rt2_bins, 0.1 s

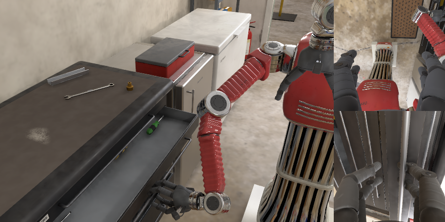R 607 -490 714, 0 -95 -30, 0 -30 95, 32, tips 18 -24 147, 18 24 146, -18 24 147, -18 -24 147. L 464 -83 1139, 0 0 -100, 0 -100 0, 126, tips 18 74 147, 18 -74 147, -18 -74 147, -18 74 147. Camera 1300 -103 1558, -77 -37 -52, -44 90 0

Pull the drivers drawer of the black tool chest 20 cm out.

0 128 130 128 128 128 128 221 128 128 128 128 128 128 128 128 128 128 128 128 128 128 128 128 128 128 0 128 128 128 128 128 128 128 128 128 128 128 128
